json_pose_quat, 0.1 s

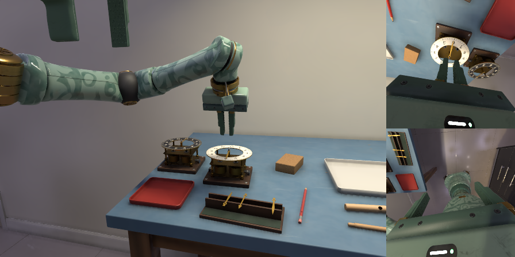R 410 43 382, 0 0 -100, 0 -100 0, 110. L 542 482 161, 4 34 -94, -99 16 2, 14. Camera 539 -232 352, -12 96 -25, 99 12 -4
{"right": {"position": [0.410, 0.043, 0.382], "rotation": [0.000, 1.000, 0.000, -0.001], "gripper": 0.110}, "left": {"position": [0.542, 0.482, 0.161], "rotation": [0.124, -0.636, 0.753, 0.119], "gripper": 0.014}}

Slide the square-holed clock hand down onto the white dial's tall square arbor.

{"right": {"position": [0.410, 0.042, 0.382], "rotation": [0.000, 1.000, 0.000, 0.000]}, "left": {"position": [0.539, 0.470, 0.181], "rotation": [0.121, -0.637, 0.752, 0.119]}}
